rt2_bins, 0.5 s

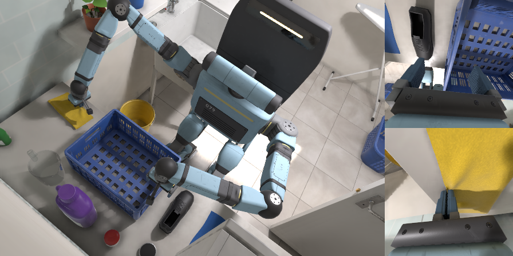R 465 -636 881, -3 -21 -98, 99 -11 0, 2. L 606 -12 1080, 0 0 -100, 0 -100 0, 94. Camera 935 116 2107, -52 -15 -84, -56 80 20

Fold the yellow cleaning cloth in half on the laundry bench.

0 123 129 137 113 133 128 196 128 128 128 128 128 128 0
